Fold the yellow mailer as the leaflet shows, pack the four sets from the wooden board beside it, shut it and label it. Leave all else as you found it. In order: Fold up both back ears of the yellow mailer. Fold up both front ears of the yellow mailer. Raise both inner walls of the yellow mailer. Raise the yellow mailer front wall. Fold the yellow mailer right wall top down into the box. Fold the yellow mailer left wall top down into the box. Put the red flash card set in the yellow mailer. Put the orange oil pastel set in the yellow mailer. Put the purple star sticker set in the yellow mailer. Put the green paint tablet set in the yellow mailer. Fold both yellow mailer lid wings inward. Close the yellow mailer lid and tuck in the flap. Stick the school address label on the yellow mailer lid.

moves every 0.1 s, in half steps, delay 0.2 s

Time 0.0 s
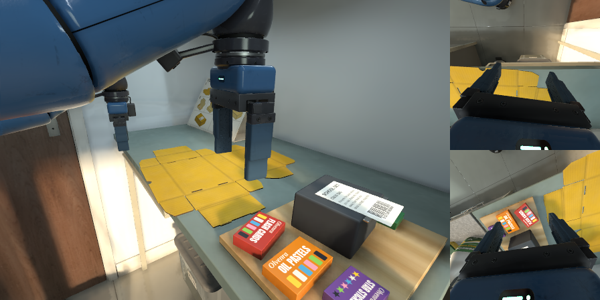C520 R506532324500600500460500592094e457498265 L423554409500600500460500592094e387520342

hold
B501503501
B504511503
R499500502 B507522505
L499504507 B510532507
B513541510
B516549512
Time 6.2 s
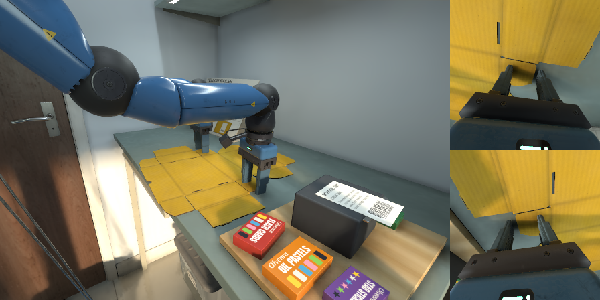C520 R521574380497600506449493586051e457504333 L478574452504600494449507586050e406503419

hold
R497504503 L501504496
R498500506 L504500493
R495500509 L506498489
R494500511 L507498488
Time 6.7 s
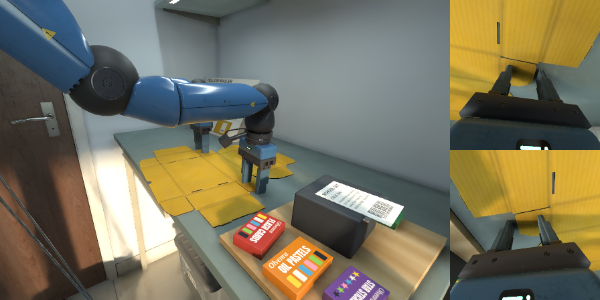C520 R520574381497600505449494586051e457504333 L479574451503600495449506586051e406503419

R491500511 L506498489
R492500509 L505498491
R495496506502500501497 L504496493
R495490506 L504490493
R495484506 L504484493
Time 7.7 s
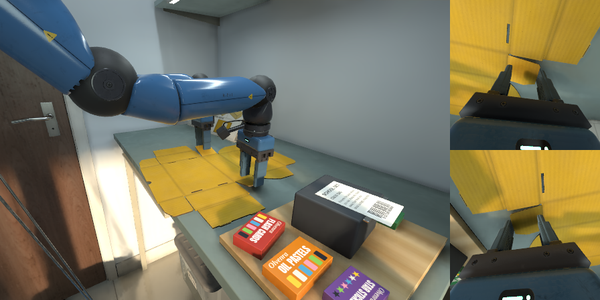C520 R519569383497600505449494586051e456504334 L480568449503600495449505586052e406503417

R484472526507498504500 L516472474493500496500
R483476527511498506496 L516476471489500494494
R483480527512500507500 L516480471488500493500
R483484527512500507500 L516484471487500494487
R483490527511500509489 L517490473487500494500
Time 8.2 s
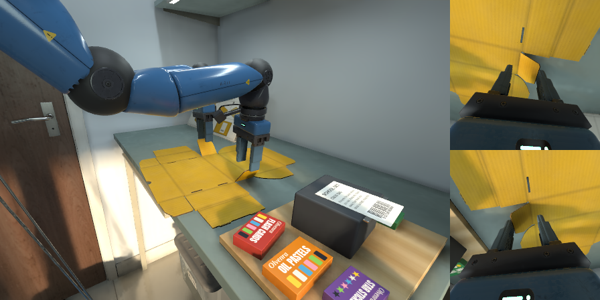C520 R516560388496600509449490586050e455504335 L483560444505600492449509586051e407503416

R484496526511500509483 L516498474488500493491
R484502526512500510500 L515502476488500493500
R484506526514500509500 L515504476485500493500
R483510527514500509500 L517508473485500493500
R482514529514500509500 L518512471486500491500
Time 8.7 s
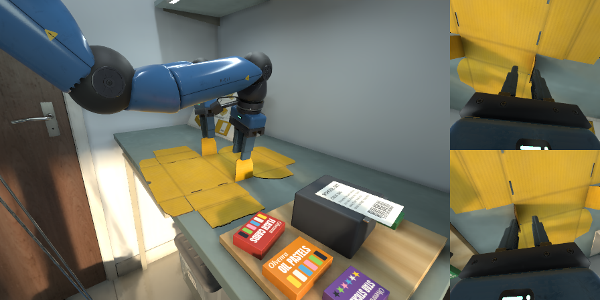C520 R512556395489598519450478584030e455504336 L487556437511598482450521584030e408503416

R482520529512500510500 L518518471486500491500
R483524527511500509500 L517522473488500493500
R485528524511500506500 L515526476491500495500
R487522525509500505500 L515524476493500496500
R486522520 L512522479495500496500
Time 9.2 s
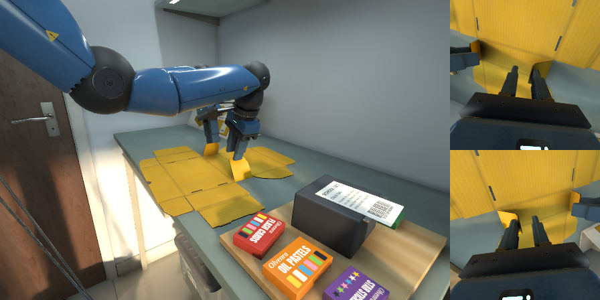C520 R507559402482594529452466581030e455504336 L492559429517594471452534581030e408503415

R489522517 L508522484
R495524506497500497500 L504524493503500500500
R501528496494500495500 L499528502506500505500
R504528493494500495500 L496528507508500506500
R502524494493500496500 L498524506507500504500
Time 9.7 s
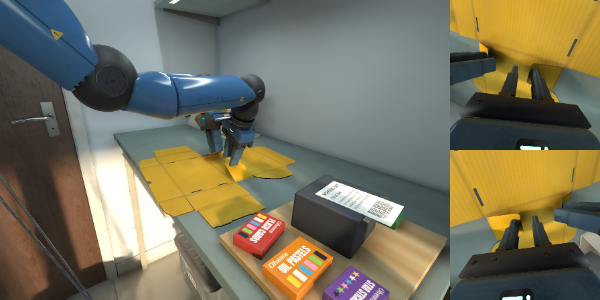C520 R505566406482593531452464580030e455503338 L494566425518593469452536580030e409502414

R503516497 L497516503
R501508498 L497508500
hold
hold
R500480500 L500480500
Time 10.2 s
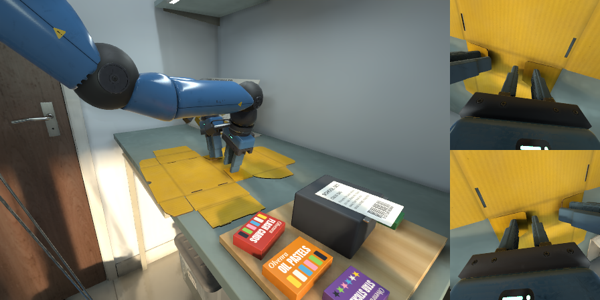C520 R506570405484595527451469582030e455502339 L493570426516595473452531582030e410501414

R501456498498500499500 L499454502502500501500
R507432488495500496500 L493432512506500502500
R511420470489500494504 L481420526511500506504
R509426445488500490500 L458426535515500507500
R500444425489500485513 L434442536519500502513
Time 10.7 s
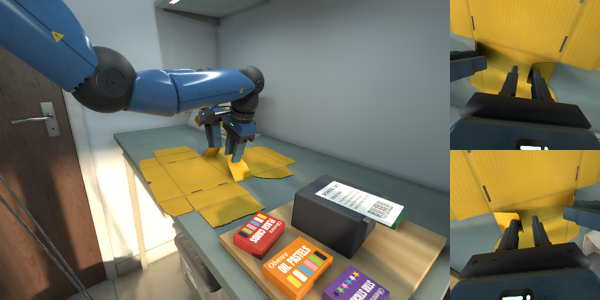C520 R507559403486596524451472582030e454504338 L492559428515596476451528583030e409503413

R481468412491500482500 L414468525520498498500
R464486408495502481519 L402488512519498495507
R453500409496502483500 L398502502517500496500
R446510414496500486500 L399510494514500499500
R440524422496500492500 L402522484510500500500
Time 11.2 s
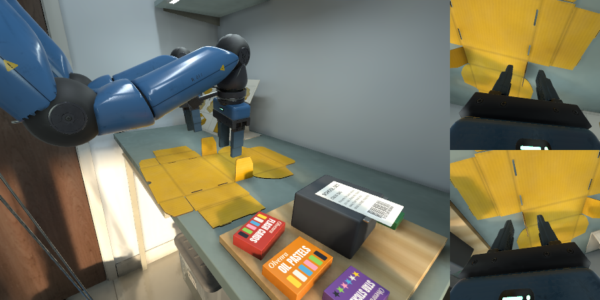C520 R503549382501598518449486585049e444514327 L472549435516598493450514586049e395514410

R435536428494500498500 L408534476506500502500
R431540433494500501500 L409540472502500504500
R430542437494500501500 L410542470501500506500
R438550444493500505500 L421550474498500509500
R449558455494500508500 L438558478497500510500
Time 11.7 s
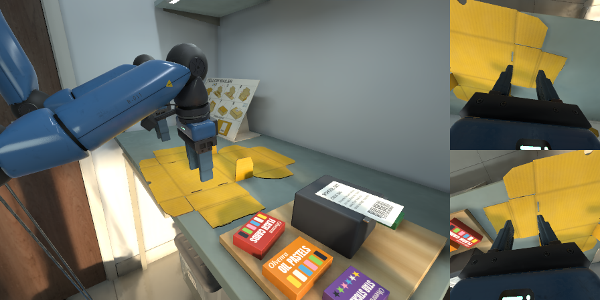C520 R486557362506599514448492585049e423524311 L446556429515599500450508586049e370524400

R472558474492500509500 L465558486495500512500
R494548492492500509500 L490550497494500511500
R502528501496500507500 L502530501496500507500
R503510503
hold
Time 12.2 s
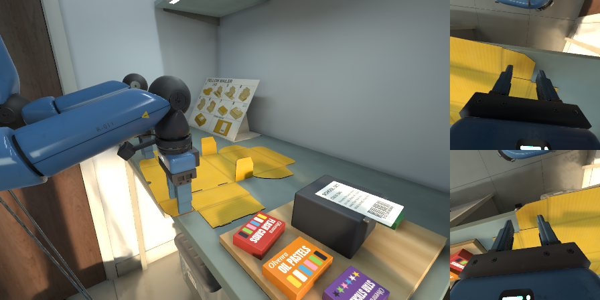C520 R477570354500600508449493586049e413526303 L434570425506600496450507586049e359526395

hold
hold
hold
R501510498497500503500 L501510498499500502500
R500518497496500505500 L503518497496500505500
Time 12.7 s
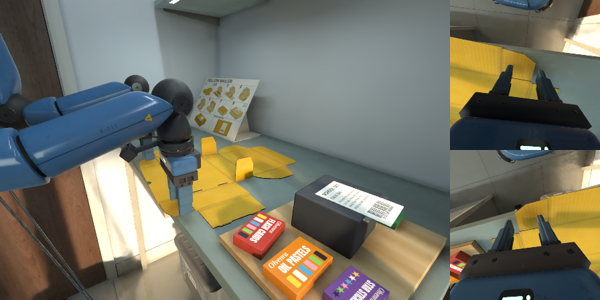C520 R477571354499600508449493586049e414526304 L434571425506600496450506586049e360526395

R499516502 L504514495
R496508505 L504508493
R494502508 L503502490
R492500509 L503500490
R491500511 L505500491
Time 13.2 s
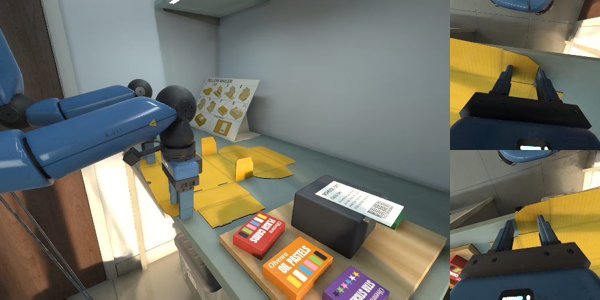C520 R477574355497600506449493586050e414526304 L435574424504600494449507586049e361526395

R494500511 L505500494
R495496509 L505496494
R496492507 L504490493
R496484507 L505484491
R494478508503500503500 L505480491
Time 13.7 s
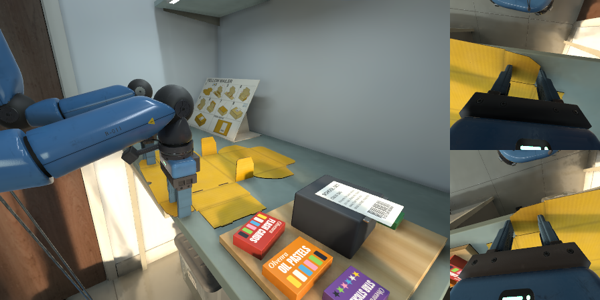C520 R476573356498600505449495586052e414526304 L436573423503600496449505586052e361526395

R493474512 L506474489
R491472514 L509472486
R490470518504500498500 L512470482498500496500
R487470523507500495500 L513470477499500492500
R484472526513498497500 L516472474497502487500
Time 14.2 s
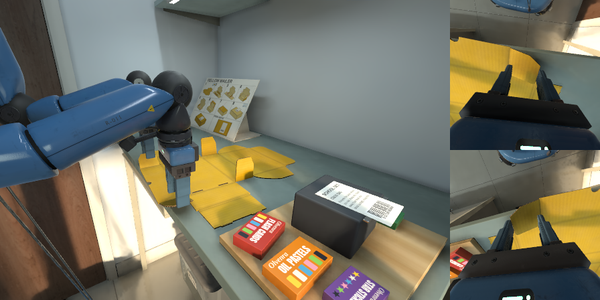C520 R475567357498600505449495586051e415526305 L436567422503600496449505586052e362526396

R484476529517498498495 L516476471494502485495
R484482529518500500500 L517480473493502484500
R484484529518500500500 L517484473491500485500
R484490529516498503489 L517490473490500487490
R484496529515498507482 L516496474488502490483
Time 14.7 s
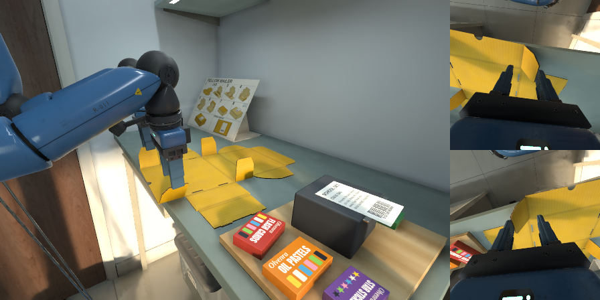C520 R471558362502599515448489585048e414526305 L440558416514599495451511586048e361526395

R484504529515498510500 L515504476485502493500
R486508527514498511500 L515508476484502494500
R484512529511500512500 L517512473483500496500
R485516531511500512500 L518516468483500496500
R485522531512498510500 L517520470485502496500
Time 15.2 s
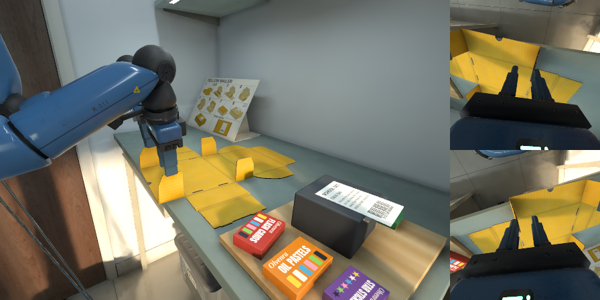C520 R467555369496597526448476582029e413526304 L444555409521597485453524585030e360526394

R484526529512498510500 L516524471485502496500
R486528527508500509500 L516530474487500497500
R487520525506500508500 L516524477490500497500
R488520521 L512522479494500501500
R489522517500500503500 L507522482
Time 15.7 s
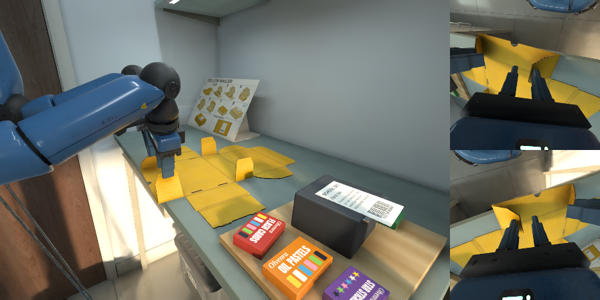C520 R463561377487593534450464579030e413526305 L449560401524593472454536581030e361526394

R495526506496500502500 L504526493502500504500
R503528497492500501500 L497528503504500508500
R505528494489500501500 L498528506504500511500
R504524495489500501500 L498524506504500511500
R503516497 L499516504
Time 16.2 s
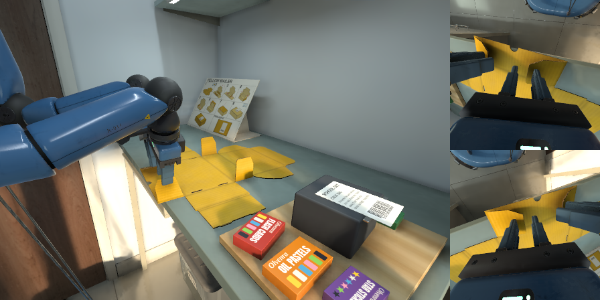C520 R462568379485594531451466580029e414526306 L450567399520594472453534582030e362526394

R501508498 L499508502
hold
hold
R498478499502500494500 L500478500504500495500
R500452497505500488500 L497452503509500489500
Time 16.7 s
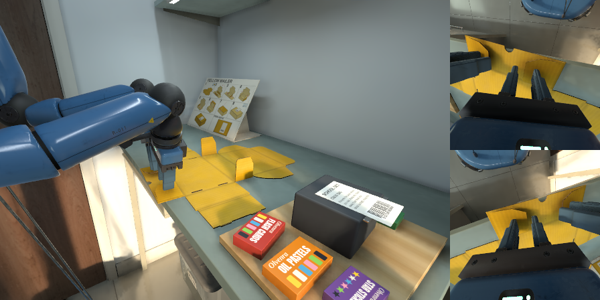C520 R462570379484595527451469581029e415526307 L449570400516595474452531582030e364526395

R507430485505500481500 L490430515514500486500
R518420468502502476505 L482420532520498488505
R541428453495502478500 L479428558522498495500
R564446444488502483514 L480446582520498501514
R583470444486504489500 L491470599516498506500
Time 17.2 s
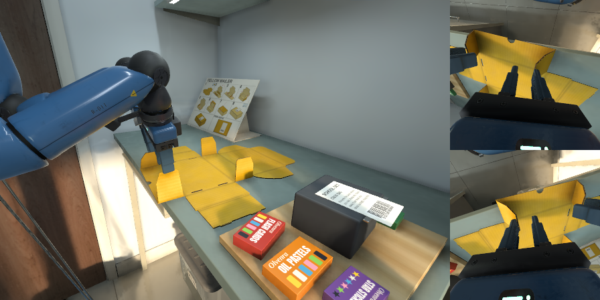C520 R465554374500596529447475581029e412526304 L447554405525596486454524585030e360526394

R593492447487502494506 L499492608511498509508
R596506449487502500500 L504508609507498514500
R595516451485502503500 L503516606504498514500
R592530457484502507500 L506530600502498517500
R586544465485500511500 L508544592498498519500
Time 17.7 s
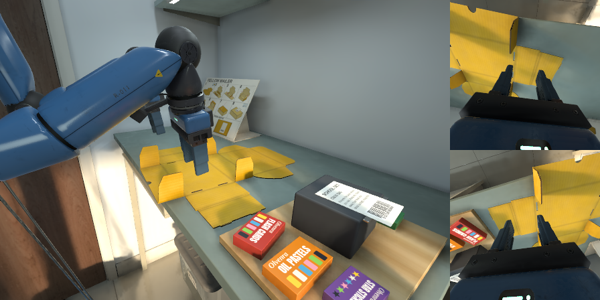C520 R488550359506598518448488584049e421525308 L445550432518598497451512586050e368525399

R575556468487500513500 L509556580496500517500
R562564475490500510500 L509564564496500515500
R537562486493500505500 L505562538
R512550495 L501552514
R500528497 L497528500
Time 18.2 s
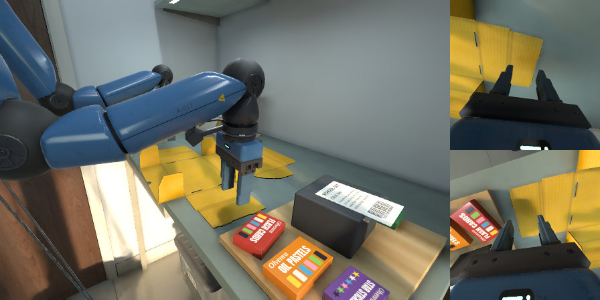C520 R508564351496600507449492585049e438520313 L447564453504600494449507586050e380520411

R497508497
L498500499
hold
hold
hold
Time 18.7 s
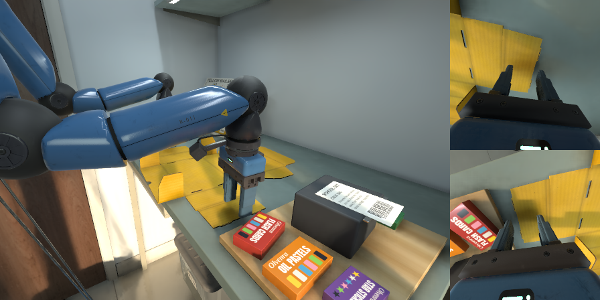C520 R508569350497600506449493586049e438520314 L447569454504600494449507586050e380520411

L502500501
R499500502
hold
hold
hold
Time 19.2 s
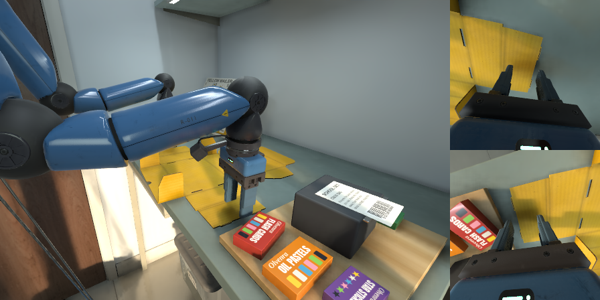C520 R508570351496600506449493586049e438520314 L447569454504600494449507586050e380520412

R502510501 L500510500
R502520501 L500520500
R500520500 L498520499
R498514499 L498514499
R499508502 L500508497
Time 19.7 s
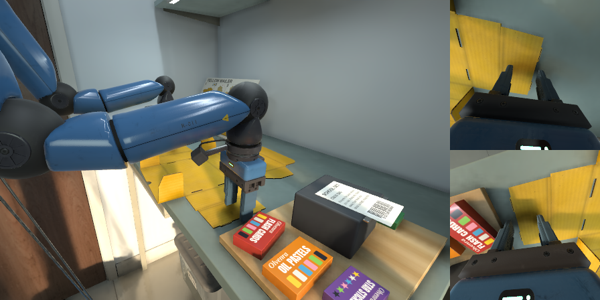C520 R509572351496600506449493586049e438520314 L447572454504600494449507586050e380520412

R496504505 L502504494
R494502508 L505500491
R493502512 L506500489
R491502514 L506500489
R490500515 L506500489
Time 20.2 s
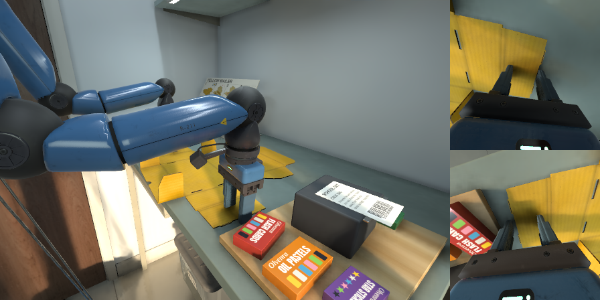C520 R508574352497600506449493586050e438520314 L448574453504600494449507586050e380520411

R493494512 L506494489
R493488512502500501500 L507486488
R491480514 L509478486
R490472515 L511474483
R486470520505498504506 L512472479496502499507
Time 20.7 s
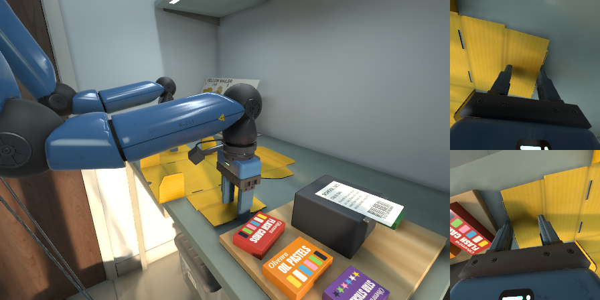C520 R507572353498600504449495586053e438520315 L448572452503600496449505586053e380520410

R485472524 L513472475
R483476527511500506500 L516476471489500494500
R483480530517500511500 L517480470482500490500
R482486532520498514500 L518486468479502488500
R481492533521500512500 L518492468478502489500
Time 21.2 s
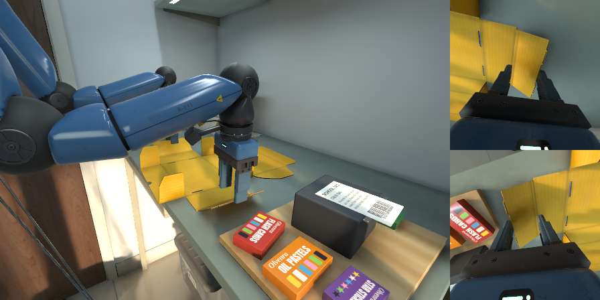C520 R505563356497600506449493586053e438519316 L450563449504600495449506586053e382519410

R482500532520500511500 L517502470479500491500
R484504526518498512500 L515506476482500490500
R493496512514498511500 L506496489485500493500
R502486494511500509500 L496484505487500494500
R517488473508500506510 L484488529
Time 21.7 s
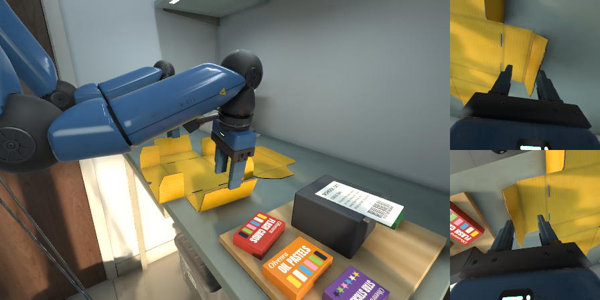C520 R502558361490598519450478584050e439519316 L453557444512598482450521584051e382519411

R524498458505500504500 L474498544494500498500
R521522458506500502500 L473522540493500496500
R517544467507500504497 L479544529494500495500
R508554484 L489556514
R500550500 L500552500
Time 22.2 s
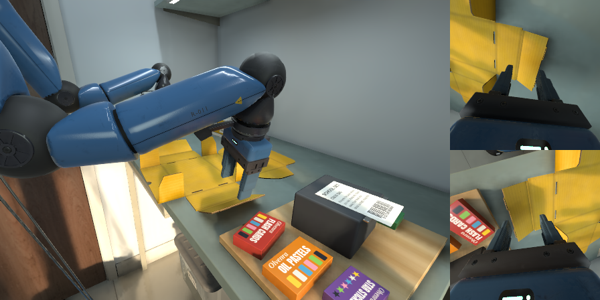C520 R507560353485595526451470582059e442519312 L448559452515595474451530582050e380518416

R493528512 L509528489
R488502521 L514500480500500500500
R484482526 L514482473
R482472529 L515472469
R480468530 L517468467
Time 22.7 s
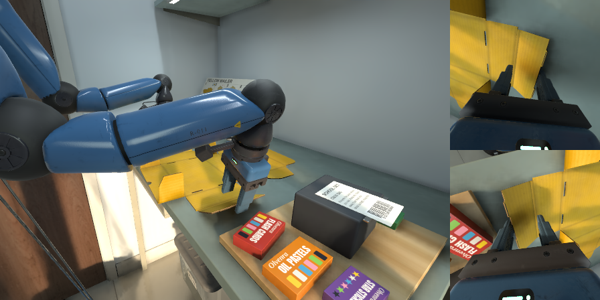C520 R506567355484595526451469582050e441519312 L450567450516595474451531582050e379519415

R482468532 L518466468
R482466532504500495500 L520466470502500494500
R481464533506500489500 L519466467506500489500
R478464533509500486500 L519464464507500488500
R475464537510500485500 L519464461507500485500
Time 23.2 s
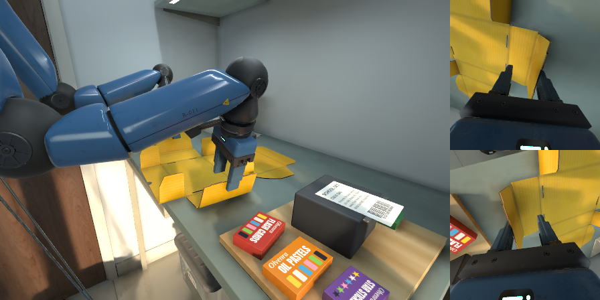C520 R501558364487595528451469581050e439520314 L455558441519595475452531582050e380519412

R471466541510500488500 L523466457507500485500
R469470547509500489500 L527470452506500487500
R471478551508500491500 L532476449506500489500
R470486553505500494500 L533486447504500493500
R470494553503500497500 L531494450501500496500
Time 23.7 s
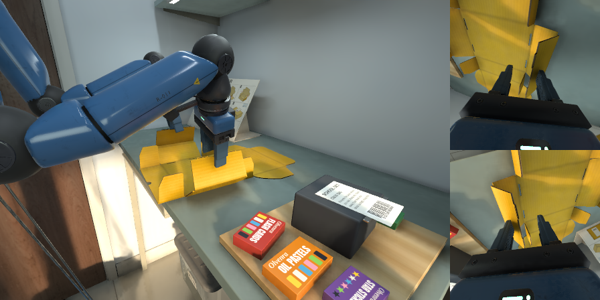C520 R494549375499594535447470579050e432522314 L461549430530594483456530584050e377522406

R471500548 L529500452
R474506544 L527506455
R478510539 L523510462
R487508523 L513508477
R496504507
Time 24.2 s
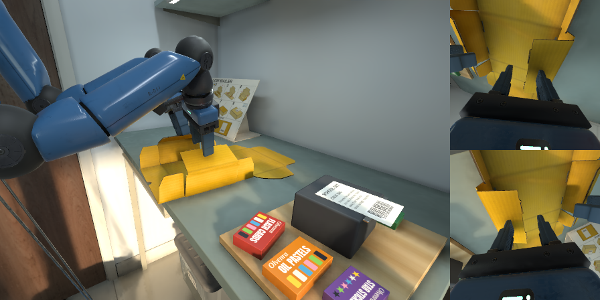C520 R486548388501593536446470579050e429522317 L469548416533593484456530585050e379522401

hold
R500500500
R501496498 L499496502
R505476491500500497500 L495476509503500500500
R511454483499500494500 L490454518505500497500
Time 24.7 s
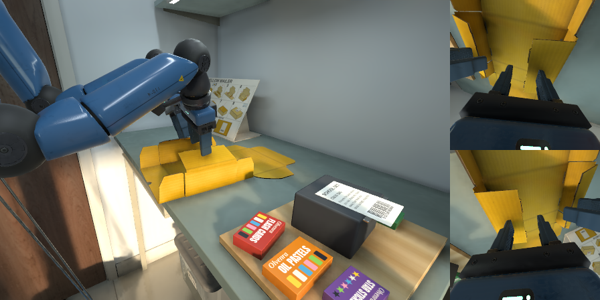C520 R485549390501593537446470579050e429522318 L470549415533593484457530585050e380522401

R515446476499500492500 L485446524508498496500
R516450471497502487500 L483448527511498499500
R511458480496504486500 L489456520514498499500
R502468494493502486500 L498468506514500499491
R487484500490490484500 L509484495510510498500
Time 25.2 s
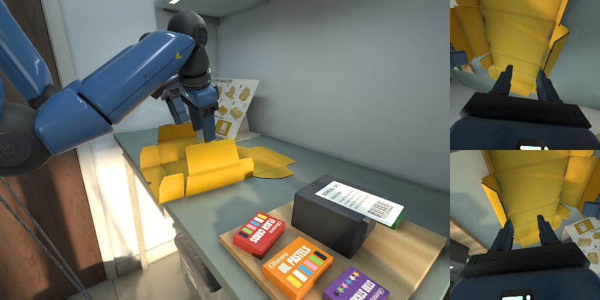C520 R488537384509593535445475580050e430522318 L467537420534593491456524586050e381521402

R476500498488478483500 L516498490506522499481
R468508497487472481500 L520506488503528500500
R468508497487470481500 L521506487503530500482
R468506497487472481500 L521504487503530500500
R468508497487472481500 L519504487501528498492
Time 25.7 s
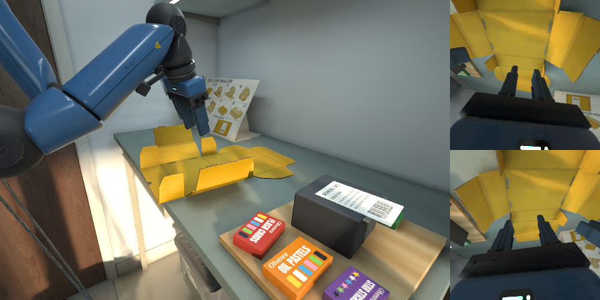C520 R483535384519594528430493571050e426523318 L470534419534594492471518594024e384520402

R468508497487472481500 L519506487503528497500
R468508497487472484500 L519508487503528497494
R470508499487470484500 L520508485501530498500
R470512499486470486500 L521510487501530498500
R471516497486470489500 L520514485503528497500
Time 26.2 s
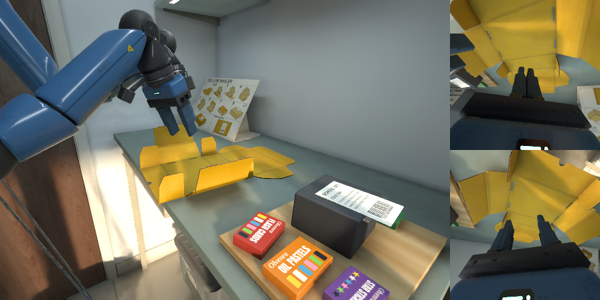C520 R474537383528593523414514549050e419524315 L476536415533593485498516599006e388518403

R471518497488468490500 L520518485503528497493
R473522498488466493500 L520520485501528496500
R474526497487466497500 L518522484501528496500
R475530495487466500500 L517526483499528494500
R475532495487468500500 L518528484498528496500
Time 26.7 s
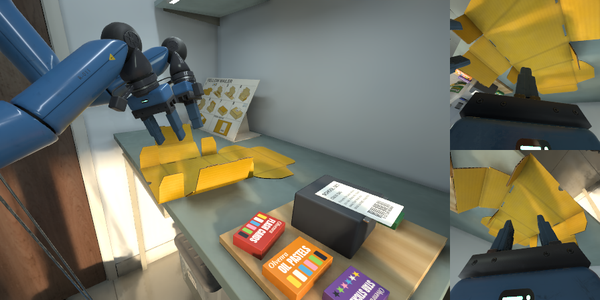C520 R467542383531593520406527518050e414526310 L481541411530593478526515596000e392516403

R477532497486468501500 L518530484499528494500
R477532497486466501500 L518528484499530494500
R477532497487466503500 L517530483499530494500
R477532497487466503500 L517532483499528494500
R478534495486468501500 L517538483499528494500
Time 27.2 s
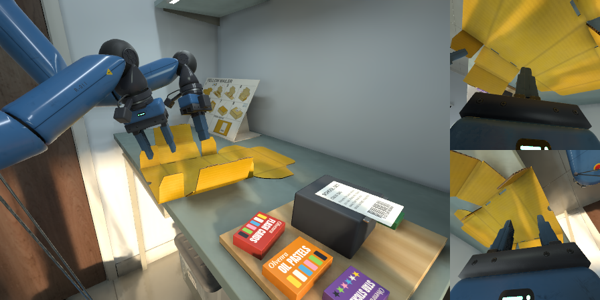C520 R460551381524596517405527484050e411526307 L486549406527591469552514584000e395514404

R478536495486468504500 L516546484499526494500
R481548495484470510500 L513556487498520496500
R486556499484474513500 L508564494500512497500
R494556501487486515500 L503556500
R500548500490496515500 L500540500
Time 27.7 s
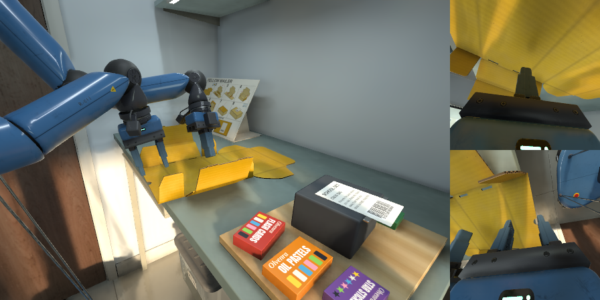C520 R455563380515598509413517453050e411526306 L491562402522590462570512570000e400512404

R500528500494500511500 L500518500
L500504500
hold
hold
hold
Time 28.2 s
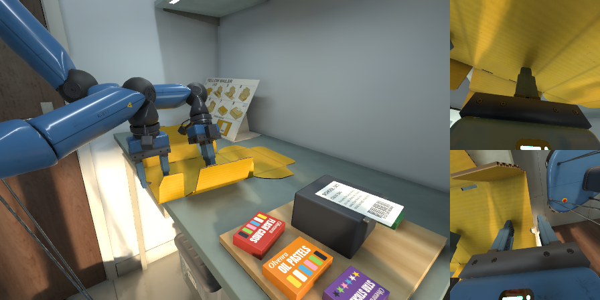C520 R454571381505600503414506449050e413526310 L491570402523590462571511570000e400511404

hold
hold
L497500500
hold
hold
hold
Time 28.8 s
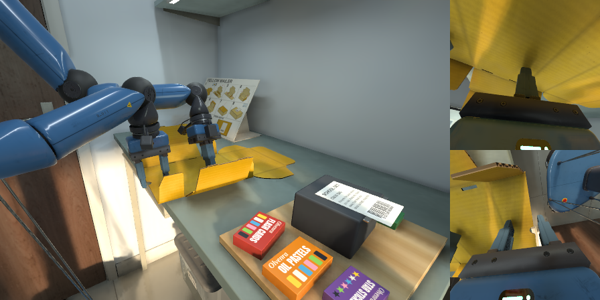C520 R454571381505600503414506449050e413526309 L491570402523590462571511570000e400511404

R503508500 L501506498
R506514499 L503512497
R507514501500498500500 L501516498
R506510502 L500518500
R507504504 L500518500
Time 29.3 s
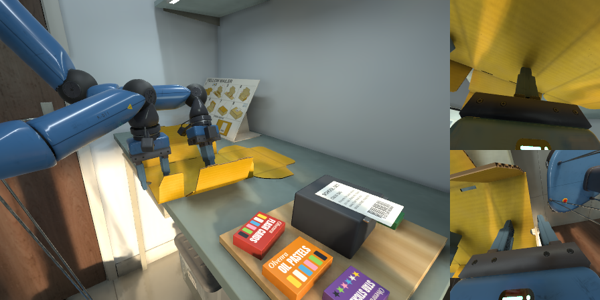C520 R455572380505600504414506449050e413526309 L491571402523590462571511570000e400511404

R511502506 L500524500
R515502510 L498528499
R520502511 L496530499
R521502512 L494532498
R523500513 L491532495
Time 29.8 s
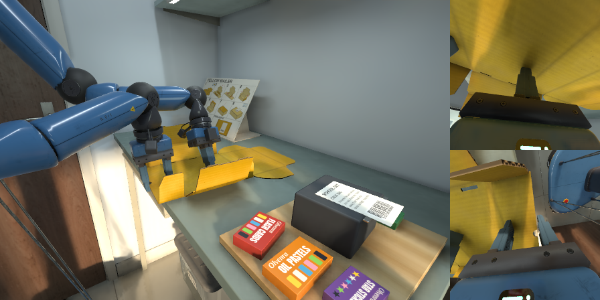C520 R457574381506600504415507448050e414525311 L491572402524590463571510570000e401511404

R523496513
R521490512
R503504503499500502500 L507506504500500500510
L506504502499500502505
hold
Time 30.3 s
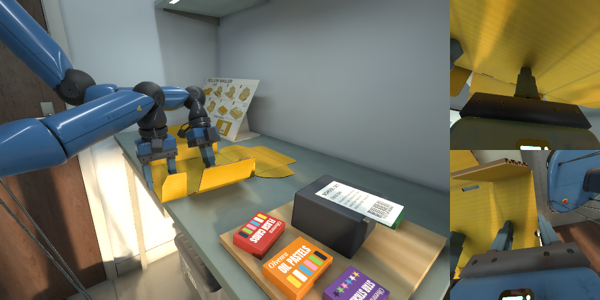C520 R458573382504600502415505448052e416525313 L491572402525590463571509570000e400511404

L500506500
hold
hold
R493500496504500495466 L490502497499500504500
R489498494506500489481 L484498494499502507500
